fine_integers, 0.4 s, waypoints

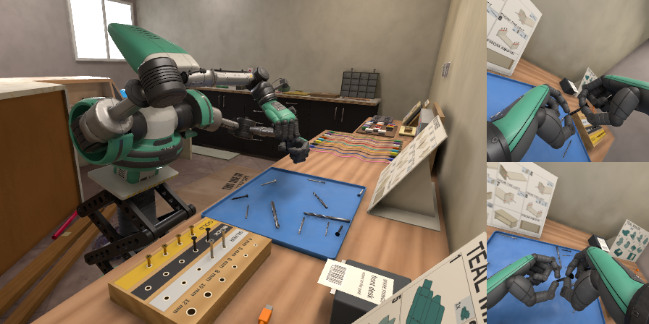R 546 111 189, 9 10 -99, 92 -40 4, 0, tips 18 35 106, 19 52 108, 7 44 67, -10 41 59, -22 41 54. L 546 115 162, -18 -98 -10, -98 18 0, 0, tips 17 -35 106, 19 -55 108, 6 -45 65, -10 -42 58, -22 -41 52. Base. Camera 862 -737 426, -46 83 -32, 87 49 4
54571,11081,18915,-25903,-17012,-2109,0,1754,3541,10606,1942,5201,10787,678,4405,6689,-982,4111,5934,-2169,4053,5371,54580,11508,16192,11469,-13666,10310,0,1741,-3548,10631,1916,-5504,10782,632,-4456,6455,-1044,-4180,5751,-2170,-4106,5193,0,0,0

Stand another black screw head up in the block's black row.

54569,11080,18922,-25902,-17012,-2109,0,1842,3843,10463,1991,4836,10552,678,4417,6690,-987,4124,5921,-2131,4047,5443,54581,11503,16197,11467,-13666,10309,1188,1741,-2748,10631,1704,-6571,10778,632,-4326,7226,-1042,-4076,6084,-2170,-4005,5593,-1,3,2
